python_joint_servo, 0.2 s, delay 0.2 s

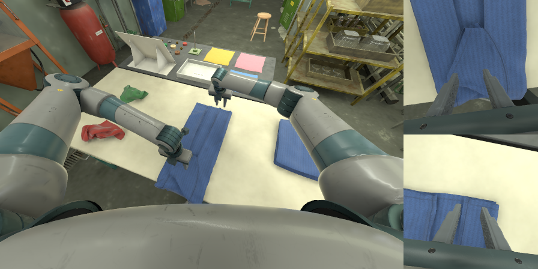R joints 69 17 -86 69 54 -79 76, 764 -128 910, 27 -15 -95, -35 -94 5, 41. L joints 78 28 -116 136 59 -76 94, 349 103 915, 0 -1 -100, -35 -94 1, 50. Torso joints 848. Base. Head 0 58. Camera 126 -1 1559, 53 0 -85, 0 -100 0
right.servo_j([1.212, 0.295, -1.494, 1.206, 0.934, -1.386, 1.326])
right.gripper.move(0.041)
left.servo_j([1.367, 0.483, -2.032, 2.372, 1.026, -1.328, 1.640])
left.gripper.move(0.050)
torso.move(0.848)
base.move(0.000, 0.000, 0.000)
head.move(-0.002, 1.011)

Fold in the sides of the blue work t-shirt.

right.servo_j([1.212, 0.296, -1.493, 1.207, 0.934, -1.386, 1.326])
left.servo_j([1.403, 0.505, -2.018, 2.370, 1.074, -1.322, 1.603])
